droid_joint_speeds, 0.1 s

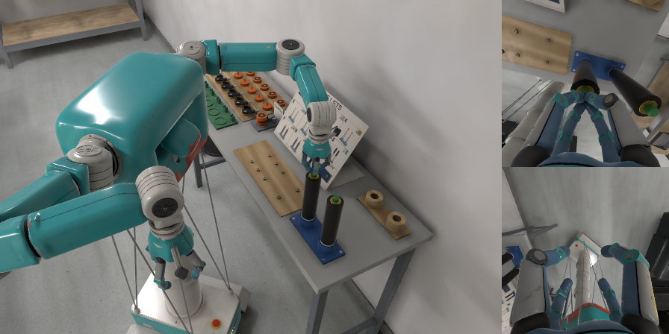R joints 87 106 -68 126 -65 95 46, 306 -402 438, 0 0 -100, -100 8 0, 62, tips 0 -38 123, 38 0 123, 0 38 123, -38 0 123. L joints 81 43 -76 91 -91 84 77, 486 153 263, 1 0 -100, 97 24 1, 3, tips 0 9 123, 9 0 123, 0 -7 122, -9 0 123. Torso joints 584. Base. Camera 592 -782 1120, -24 70 -67, 95 31 -1

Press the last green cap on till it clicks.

[0.00, 0.00, 0.00, 0.00, 0.00, 0.00, 0.00, 0.51, 0.000, 0.000, 0.000, 0.000, 0.000, 0.000, 0.000, 0.000, 0.000, 0.000, 0.000, 0.000, 0.00, 0.00, 0.00, 0.00, 0.00, 0.00, 0.00, 0.96, 0.000, 0.026, 0.000, 0.022, 0.000, 0.002, 0.000, -0.031, 0.002, -0.023, 0.000, -0.002, 0.000, 0.000, 0.000, 0.00]
